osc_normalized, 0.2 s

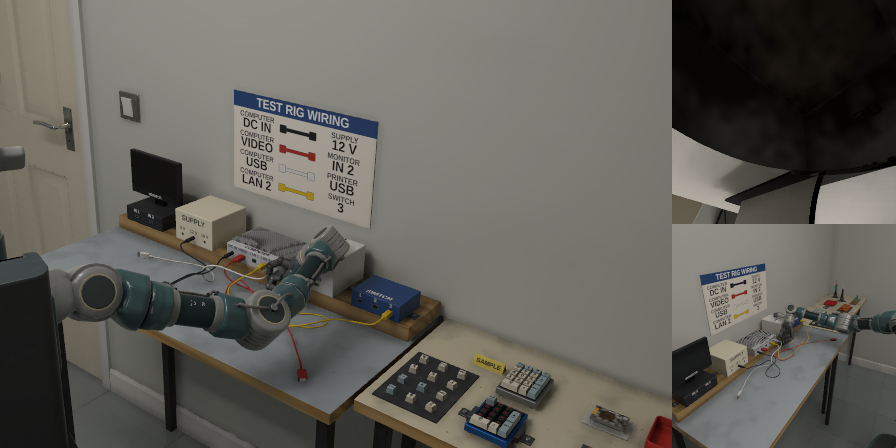R 323 -680 60, 90 43 -13, -18 9 -98, 0, tips 14 40 105, 19 54 107, 7 44 67, -10 41 59, -22 40 54. Base. Camera -1080 165 903, 73 -55 -39, -58 -81 5

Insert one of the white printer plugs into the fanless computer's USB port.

[0.001, -0.003, -0.003, 0.000, 0.000, 0.000, 0.73, 0.001, -0.071, 0.023, -0.012, 0.069, 0.021, -0.006, 0.001, 0.018, 0.001, -0.003, 0.006, 0.000, -0.003, 0.021, 0.000, 0.000, 0.000]
